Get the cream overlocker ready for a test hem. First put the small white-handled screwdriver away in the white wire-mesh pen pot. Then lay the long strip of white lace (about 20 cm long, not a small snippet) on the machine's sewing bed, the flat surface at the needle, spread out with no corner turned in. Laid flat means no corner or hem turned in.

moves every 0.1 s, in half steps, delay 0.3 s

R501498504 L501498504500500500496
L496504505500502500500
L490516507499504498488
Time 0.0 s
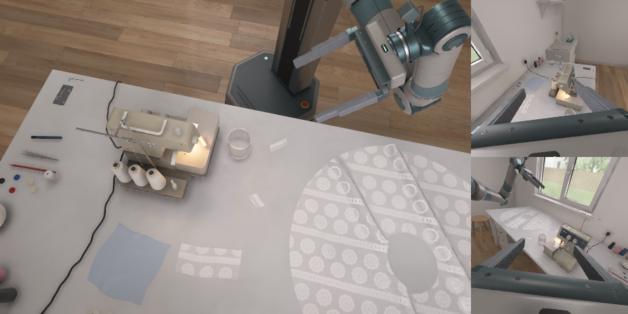C568 R446655464539534415410495456128e426693580 L537634339413546480476496597128e631678370

L475538510499510496500
L458564513497516492488
L443588516497522490500
L432604519497526490488
L427612522497528490500
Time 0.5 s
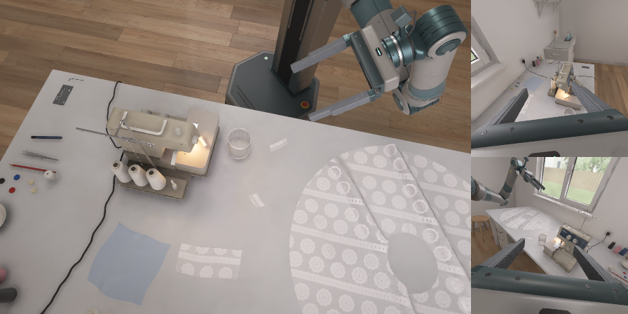C568 R446655465539534415410495456128e426693580 L534638340413547483479497598102e631679370

L426616523496530488488
L426616523496530488500
L427616522496530488488
L427616522496530488500
L427616522496528488488
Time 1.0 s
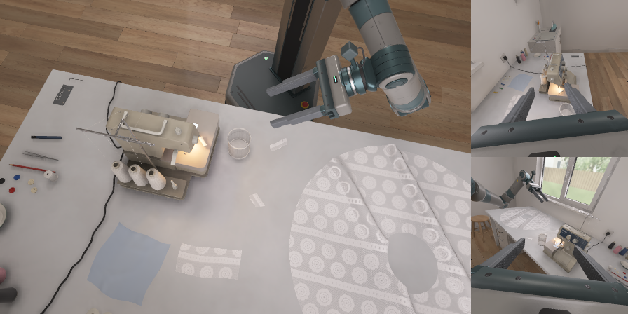C568 R446655465539534415410495456128e426693580 L520660343416554498498500600078e629685372

L427616522496528488500
L428616519496528488491
L428616519496530488500
L428616519495530489500
L428616519495530489500e412540487
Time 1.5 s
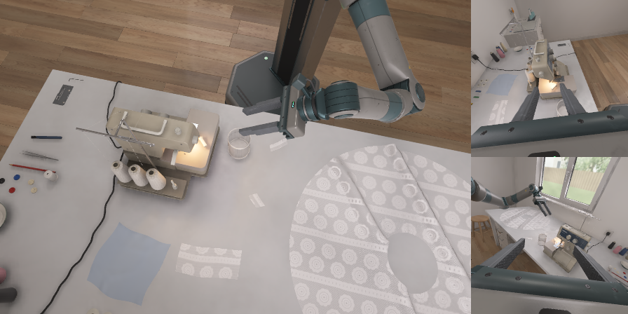C568 R446655465539534415410495457128e426693580 L505684348422561514519501598045e625685370

L428616519496528488500
L431612520496528488500
L435604519496526488497
L447586515496522491500
L459564512495516493500
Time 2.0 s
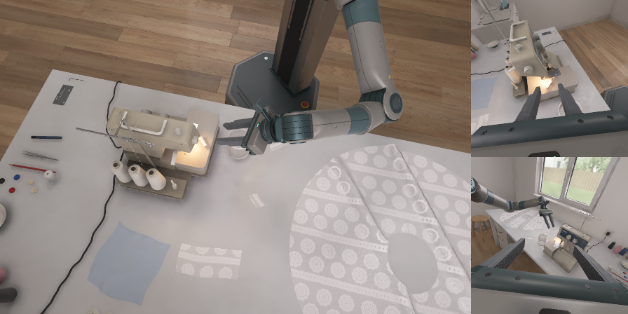C568 R446655465539534415410495457128e426693580 L490709351432568528539501592045e610691366

L476538507
L489518505499504498500
hold
hold
hold
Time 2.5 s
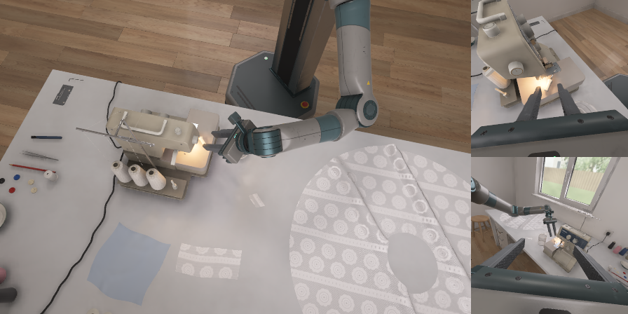C568 R445655465539534415410495456128e426693580 L480724353440572535551500586042e595697366

hold
L501498502
L502496503
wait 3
L493500505
L484504509
L473510517
L467514519499502498500
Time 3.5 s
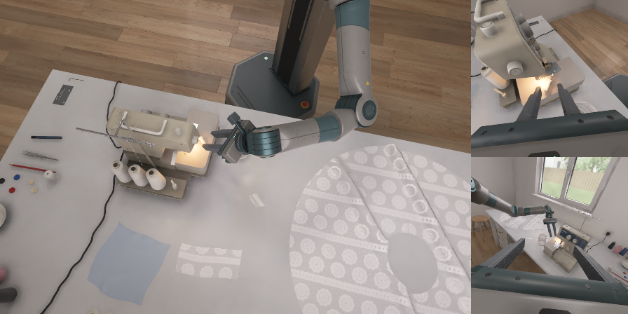C568 R446655465539534415410495456128e426693580 L480724354440572536551500586042e594697366

L470518519
L473520517
L482518513
L488514511
hold
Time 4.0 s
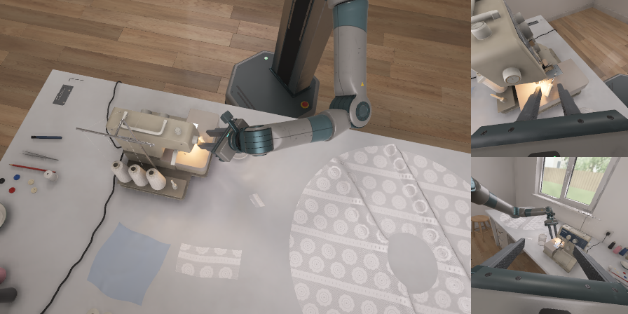C568 R446655465539534415410495456128e426693580 L475727356441572536552500585042e590699367

hold
hold
L501498502500500500460
L501498502500500500460
L501498502500500500466
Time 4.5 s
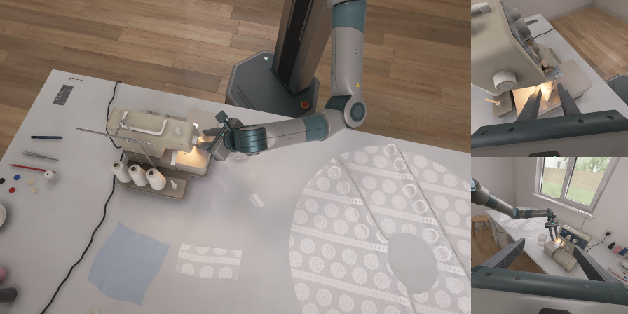C568 R446655465539534415410495456128e426693580 L472730358441572536552500585042e587701368

hold
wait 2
L506490498500498503500
L513482494
L526472489500494500500e519492496
L540468487501490494500e527484493
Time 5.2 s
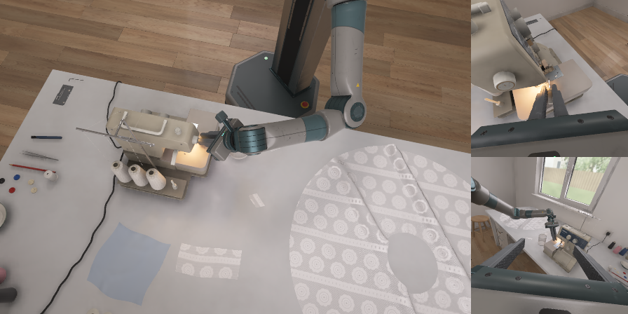C568 R446655465539534415410495456128e426693581 L472730358441572536552500585014e587701368

L545472488502480486500
L544478493501472480500
L542486500501464474500
L537488503500462473500
L535488504502460472500
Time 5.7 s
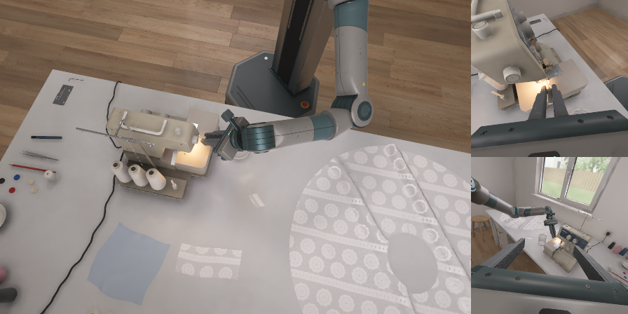C568 R446655465539534415410495456128e426693580 L477725355441573533547499588014e593698367

L533488506502460472500
L533486506502458472500
L535486507502458472500
L535486507500458473500
L535486507500458473500
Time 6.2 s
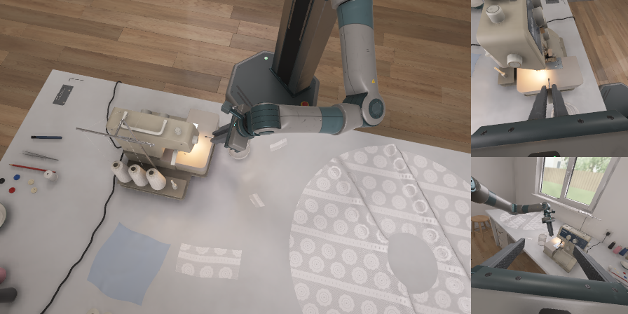C568 R446655465539534415410495456128e426693580 L485723356449584519521491597014e598693364

L536488506500458473500e473494493
L536490509502458472500
L536492509502458472500e470490489
L536494509502458472500e477470482
L537498508502458472500e487452475
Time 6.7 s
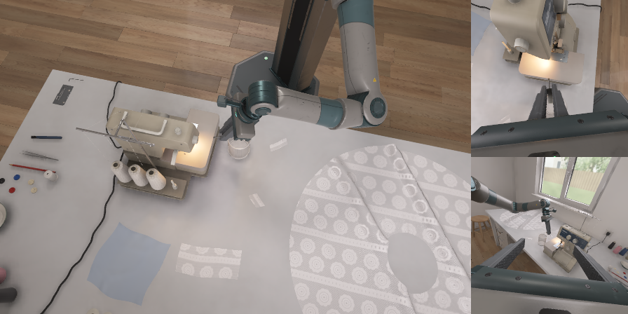C568 R446655465539534415410495456128e426693580 L491721356461592507492489599014e596689362

L539500509503458473500e487446475
L537504511501460474500e487452478
L536506509501462474500e482460481
L529508509502470479500e484472487
L522506507501478484500e486480490
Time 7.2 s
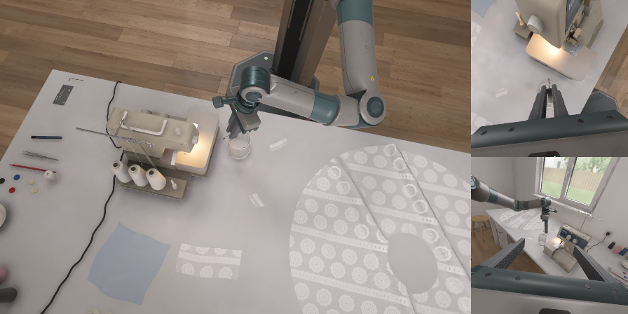C568 R446655465539534415410495456128e426693580 L499720358481598498458493591014e592682359

L513504505501486492500
hold
L504498502
hold
hold
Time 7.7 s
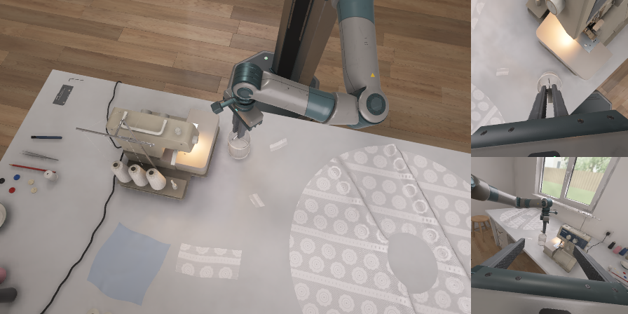C568 R445655465539534415410495456128e426693580 L504722359495600497441499581014e590676356

hold
L501508502
L501522502
L501548502497502500500
L501570502
L501588502
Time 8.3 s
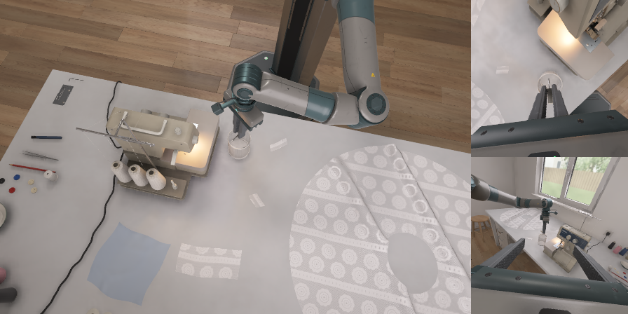C568 R446655465539534415410495456128e426693580 L505723359496600497439500579014e590676356

L500592500
L501586502
L501576502
L501556502
L501536502
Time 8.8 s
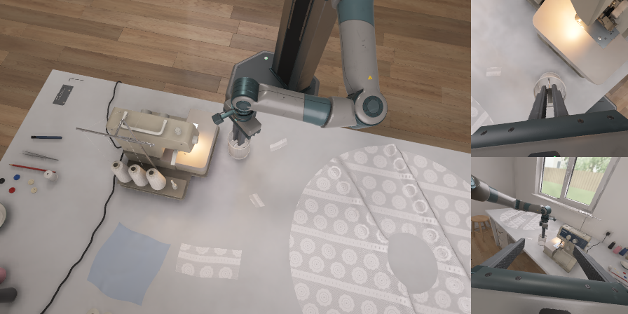C568 R446655465539534415410495456128e426693580 L505739359496600496440501580014e592681358

L501518502
L501506502500500500510
L501502502500500500507
hold
L501498502
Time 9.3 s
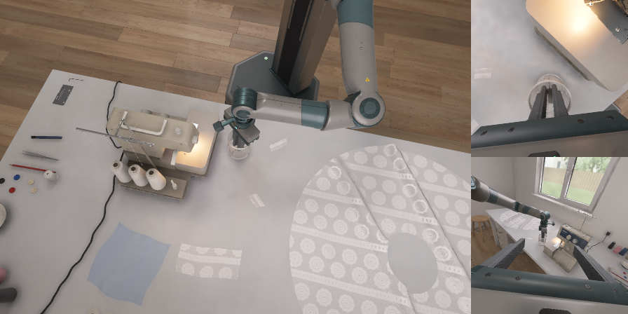C568 R446655465539534415410495456128e426693580 L505748359496600496440501580014e593685360

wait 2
L503484500
L504468502503498500500
L503438500
L503410500
L500390493498498501500
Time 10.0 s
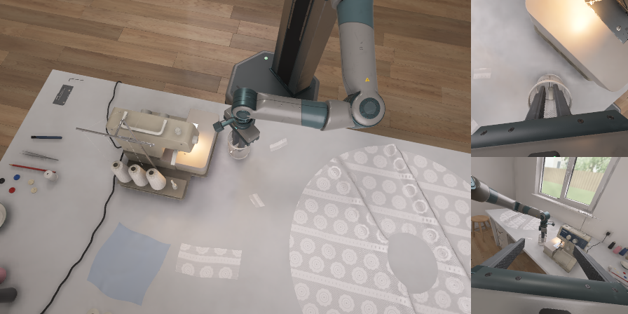C568 R446655465539534415410495456128e426693580 L505748359496600496440501580021e593685360

L498388480497496502503
L496412449492490506500
L492442417489482508504
L489478385484476512500
L488500366480472514503
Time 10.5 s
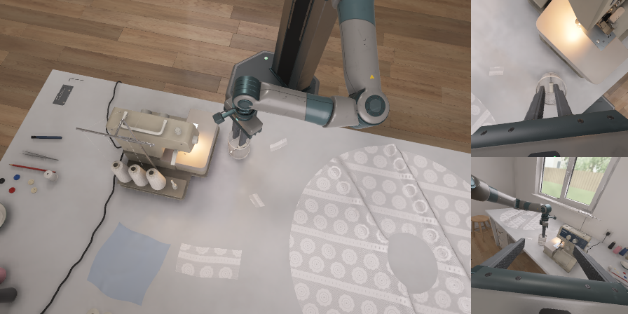C568 R446655465539534415410495456128e426693580 L505734358495600497439500579023e592679357

L488516356479472515500
L489524353476470515503
L492532354475470513500
L493538355475470513504
L494542357475470513500
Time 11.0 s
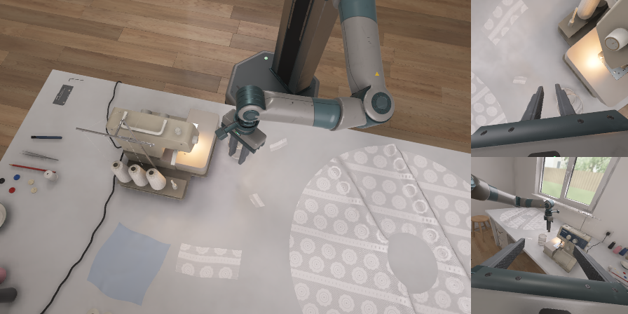C568 R446655465539534415410495456128e426693580 L503726339490599487428502570031e593675356

L494544357473470514503
L494546357472470512500
L497546357470468514500
L498546359469468512500
L501546360469468512500
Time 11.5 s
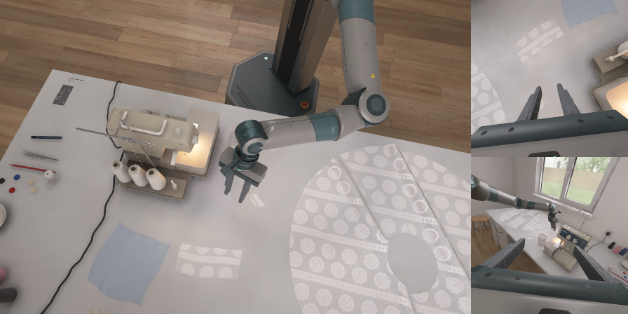C568 R446655465539534415410495457128e426693580 L501733309485594469415504553041e590678356

L502546361469470512500
L503542366470470514503
L504536377472472512500
L503528397475476510500
L504520426481484508500e433498506
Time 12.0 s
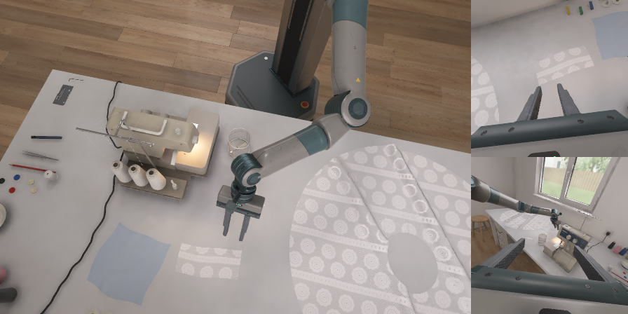C568 R446655465539534415410495457128e426693580 L500744276487584447404504529041e580684358

L502510454486490505500e455492502
L504502478e473492500
Le486496500
R501498502 L500498500498498501500
hold
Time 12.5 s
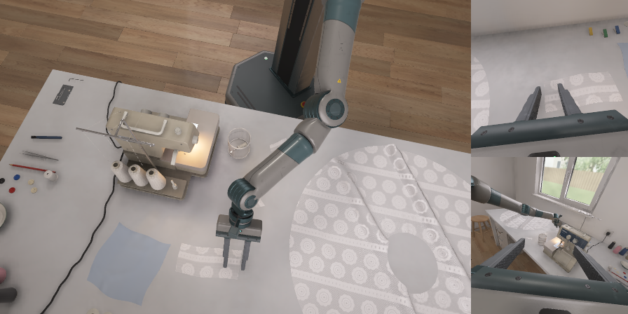C568 R445655465539534415410495457128e426693581 L500750257491575435401500514044e566685360

hold
hold
L501498502500500500495
L500502503
L498508504497500500495
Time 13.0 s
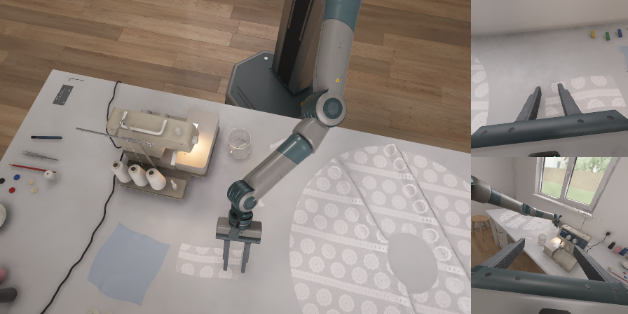C568 R446655464539534415410495456128e426693580 L500750255491574433401500512044e565685360

L498510504
L498512504497500500495
L500510503500500500500e484498502
L500512503500500500495e486494500
L501510502
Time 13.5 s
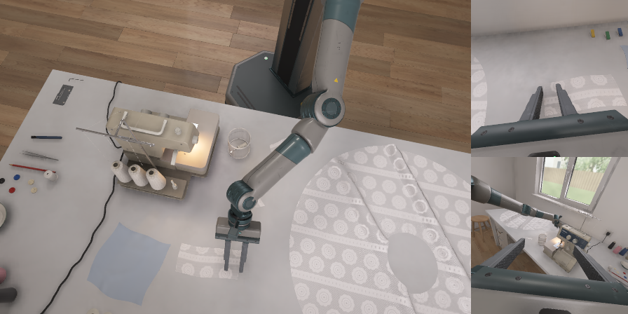C568 R446655464539534415410495456128e426693580 L500752255492573432401500512035e564685360

L501510502500500500497
L501510502
L502496503
hold
hold
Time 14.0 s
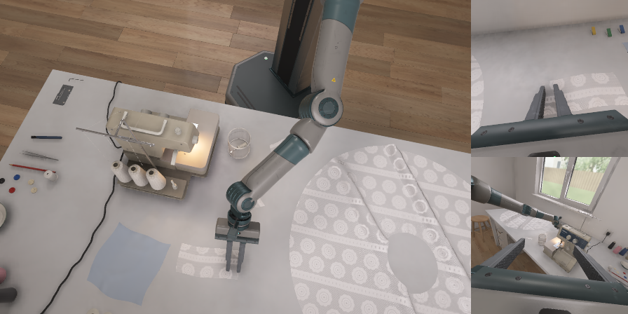C568 R446655464539534415410495456128e426693580 L500754255492573432401500512022e563685360

hold
hold
hold
L500496503500500500495
L500498503
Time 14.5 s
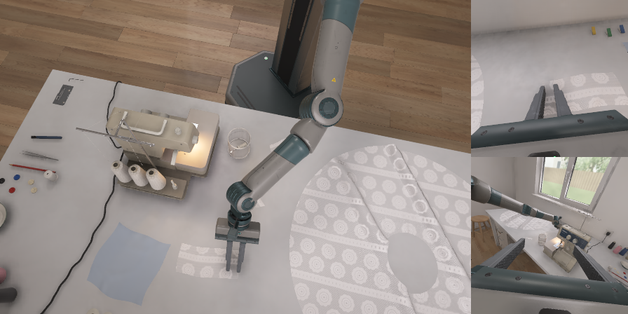C568 R446655464539534415410495456128e426693580 L500754255492573432401500512022e563685360

L500498503500500500495
hold
L501498502500500500497
hold
L502498503500500500497
hold
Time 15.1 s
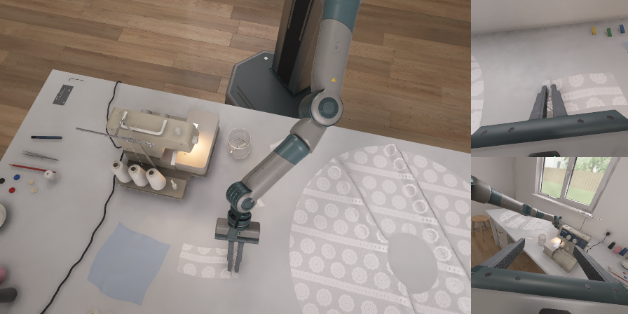C568 R446655464539534415410495456128e426693580 L500754255492573432401500512011e563685360

hold
hold
L500490503500500500497
L498482504
L493464505
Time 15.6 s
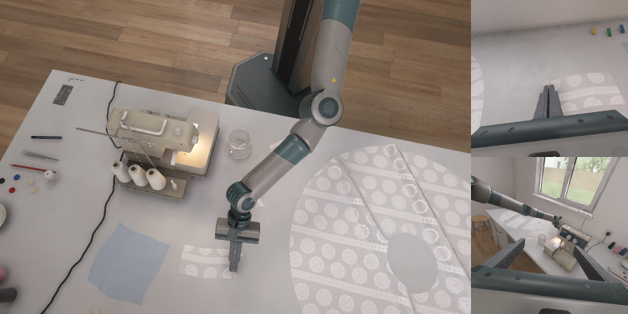C568 R446655465539534415410495456128e426693580 L500754255492573432401500512002e563685360

L492448506498500501505
L489428508
L485414513
L483400522500504500500
L486394532502508499500
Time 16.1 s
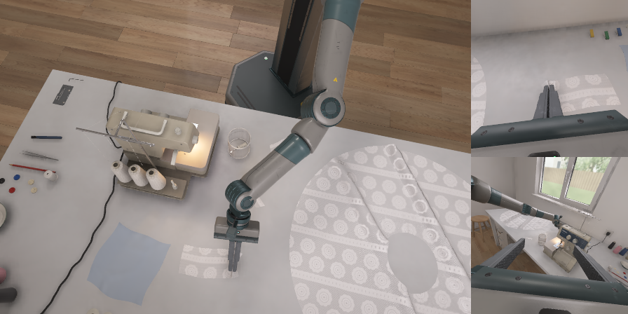C568 R445655464539534415410495456128e426693580 L499750255492573432401500512002e564684359

L488390548500516500500
L491392563501524502500
L494398581501532502500
L497404596503538500500
L498410612502544499500
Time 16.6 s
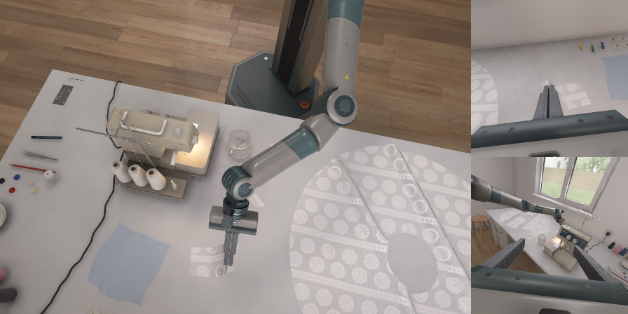C568 R445655464539534415410495456128e426693580 L496733259490573432401500515002e572677356

L499414623502548499500
L499418630502550499500
L497420634502550499500
L497424637502552499500
L495428641500552500500
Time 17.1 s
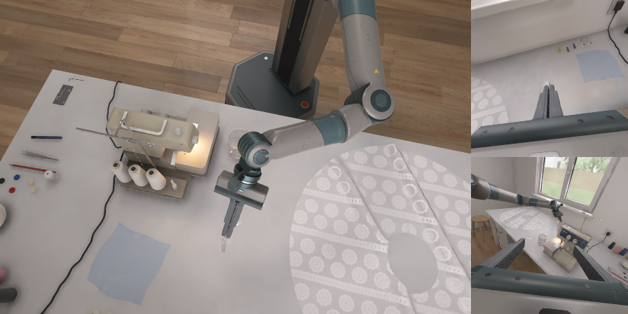C568 R446655464539534415410495456128e426693580 L495712279472573437409500541002e592669354

L493432642501552502500
L490436645503552500500
L487440647502550499500
L483446649502550499500
L482450650500550500500
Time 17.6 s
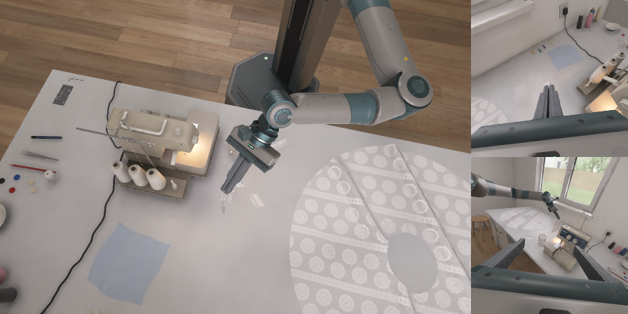C568 R446655464539534415410495456128e426693580 L494698303454573449426501568002e609658355

L480456652500552500500
L478462655500552500500
L474470656502550499500e481498494
L469476657503550500500
L464482656503550500500
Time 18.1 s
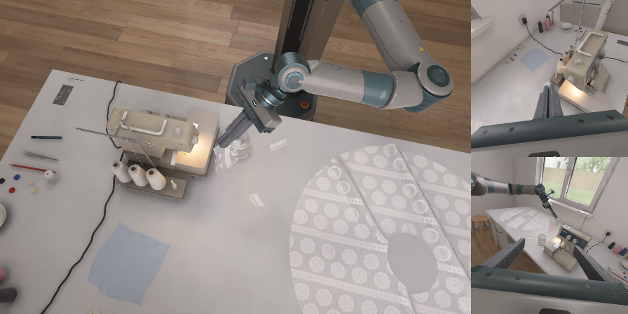C568 R446655464539534415410495456128e426693580 L491686336439573469457502590002e616652356

L461490655503548500500
L460496654501546502500
L460502644501544502500
L463506632501540502500
L468508611502534499500
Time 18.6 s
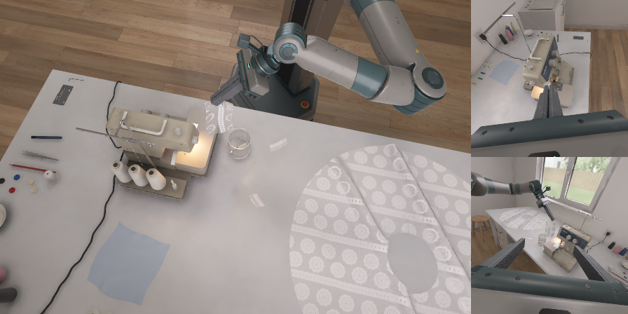C568 R446655464539534415410495456128e426693580 L486682364433573490487501599002e611653354

L473506593502528499500
L480504568500520500500
L486504546501514502500
L494502526
hold
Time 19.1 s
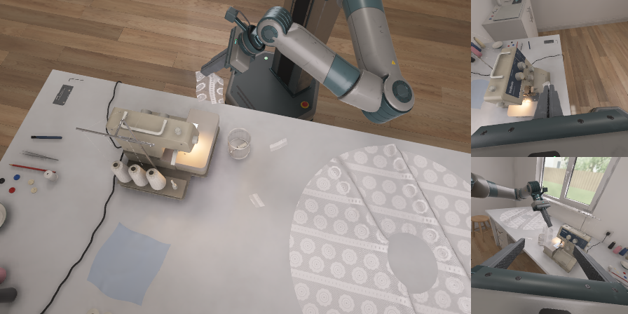C568 R445655464539534415410495456128e426693580 L477683392433573511517500599002e596661352

hold
hold
L500498503
hold
hold
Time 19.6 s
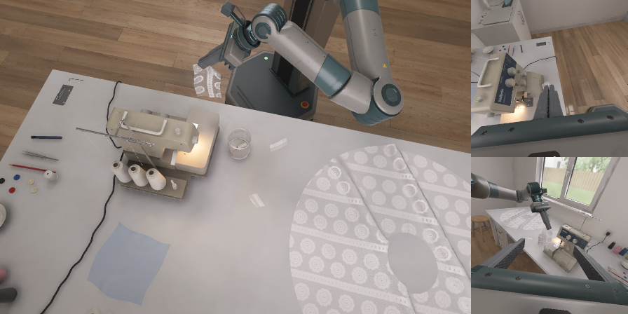C568 R446655465539534415410495456128e426693580 L475683398433573515523500597002e592663352

hold
hold
hold
hold
hold
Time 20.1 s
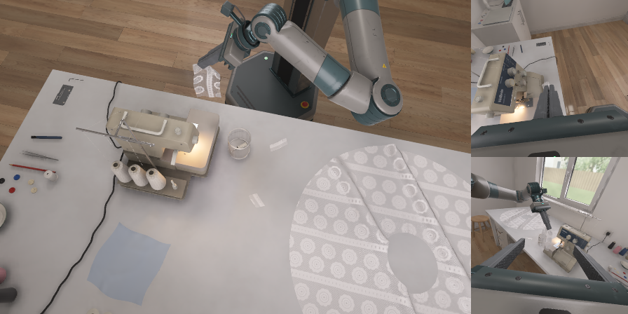C568 R445655465539534415410495456128e426693580 L475683398433573516523500597002e592663352

hold
hold
hold
L501510494
L497526485
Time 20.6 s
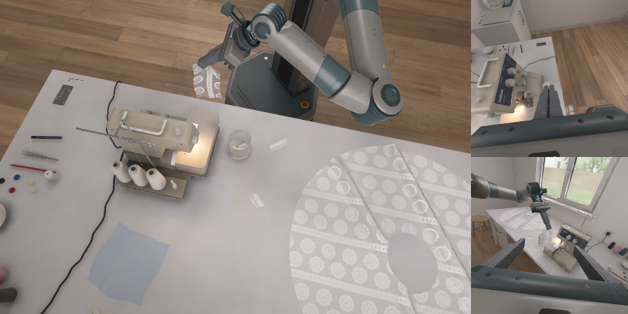C568 R445655465539534415410495456128e426693580 L475683398433573516523500597002e592663352

L494550470e521510505
L492570454
L491586443
L494594436500500503500
L497594431501500504500
L502592430500500507500
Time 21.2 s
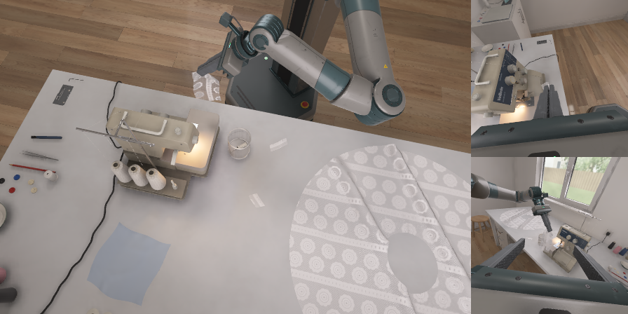C568 R445655465539534415410495456128e426693580 L474689395433573516523500597002e595665353

L503586429500498507500
L503584432500498507500
L503578432500498507500
L501572433500500507500
L500562434
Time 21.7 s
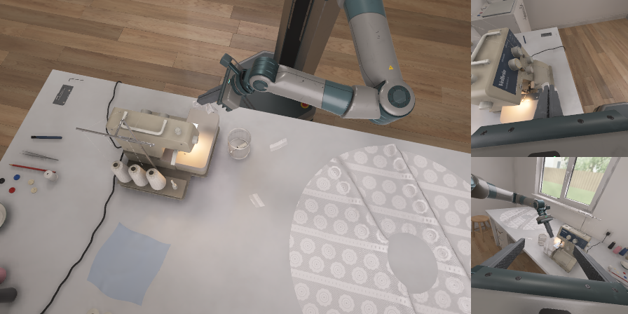C568 R445655465539534415410495456128e426693580 L473708382432571517523499597002e603668355

L496548436
L495532447500498503500
L495516462
L497506478
hold
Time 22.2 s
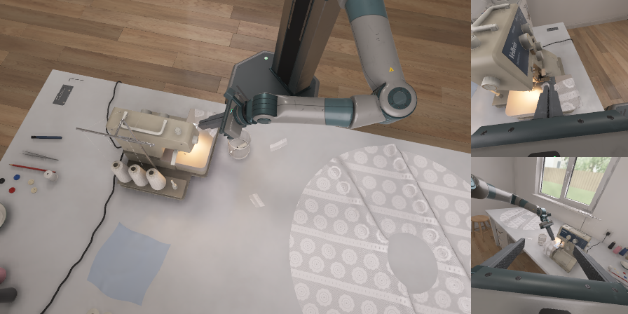C568 R446655464539534415410495456128e426693580 L473723367428568517523500597002e606672357

hold
hold
hold
hold
hold
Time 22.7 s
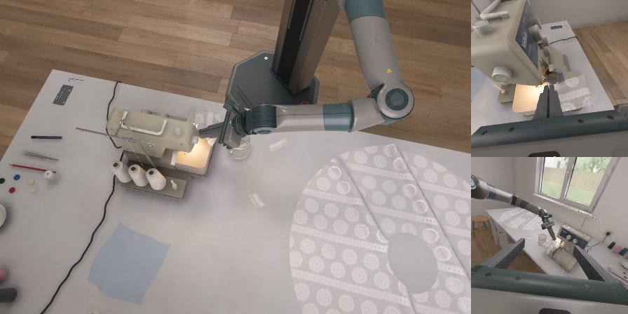C568 R446655464539534415410495456128e426693580 L472727361428567516522500597002e605673357

L501498502500502500500
L500498493500504500500
L496500481500508500500
L489502461500512500500
L483504446500514500500
L475504437500514500500
L470506438500512500500
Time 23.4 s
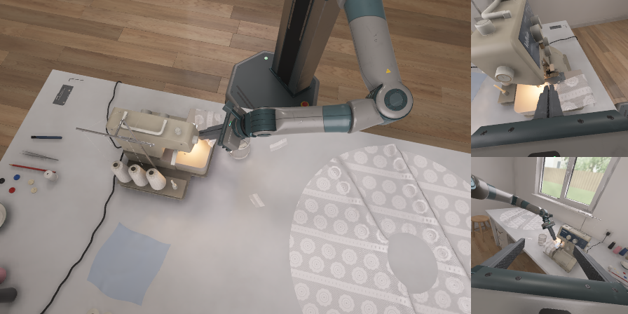C568 R446655465539534415410495456128e426693580 L472727359428567519525500597002e605673357

L469508443
L471510452
L480510468
L487510482
L494506492
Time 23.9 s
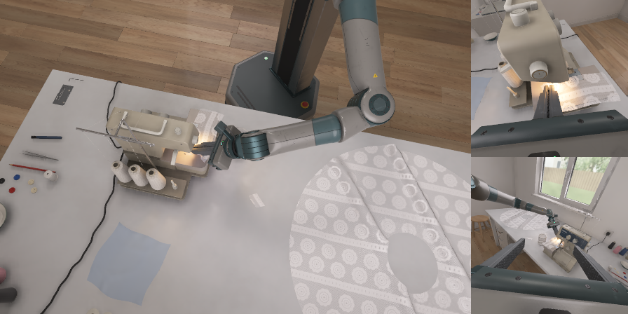C568 R445655464539534415410495456128e426693580 L466729346430567525533499594002e595678357

L499502498498500501523
hold
hold
hold
hold
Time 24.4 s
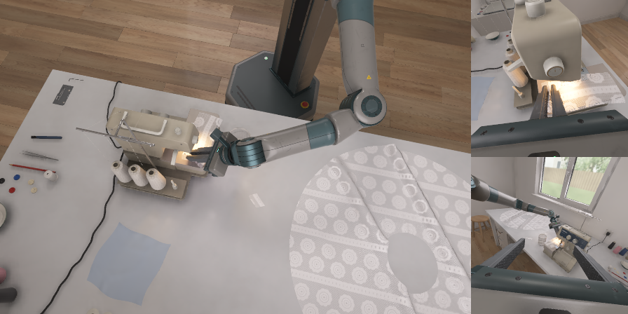C568 R446655465539534415410495456128e426693580 L464730343430567525533500594023e590680357

hold
L506492501
L513480498
L530460491
L548438485
L565420481
L574406477e559436490
L576396476
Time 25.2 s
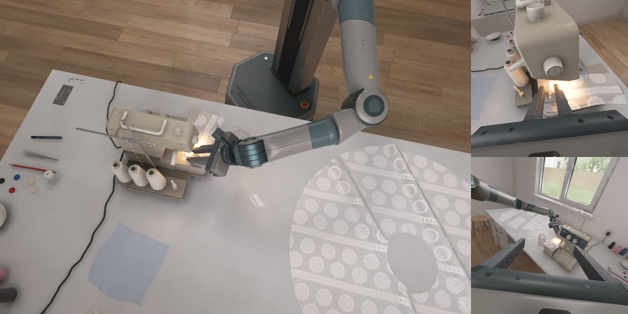C568 R445655464539534415410495456128e426693580 L465728342430567525533500594025e592678357

L573396478
L559410483
L544430489
L525458494
hold
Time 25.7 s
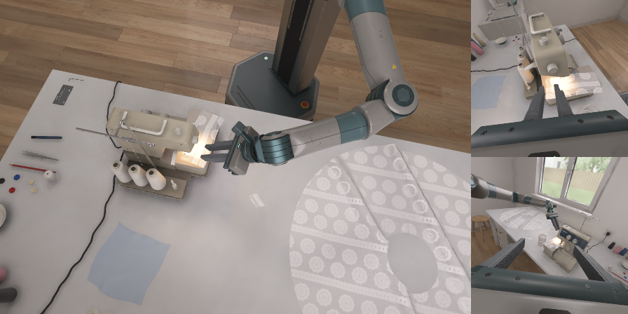C568 R446655464539534415410495456128e426693580 L478712337430567524533500594025e605666355

hold
L501496502
L501496502
hold
hold
